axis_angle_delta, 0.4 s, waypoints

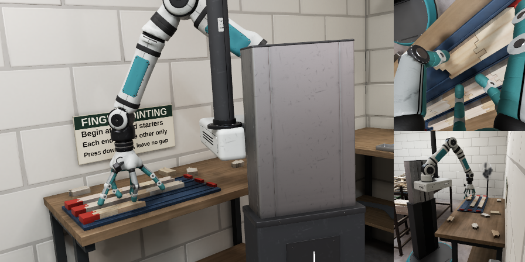R 214 457 60, 0 0 -100, 93 38 0, 59, tips 0 -38 147, 105 -34 136, 22 30 147, -22 30 147, -105 -34 135. Base. Camera -995 413 439, 98 -16 -15, -17 -98 -7

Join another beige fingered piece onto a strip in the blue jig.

position: 7.3 -5.3 0.7; rotation: 0.00 0.00 -1.00 23.7; gripper: 6.0; thumb: 0.0 0.0 -0.1; index: 0.7 -0.3 -0.6; middle: 0.0 0.1 0.0; ring: 0.0 0.0 -0.1; little: -0.8 -0.3 -0.6
base: 0.0 0.0 0.0
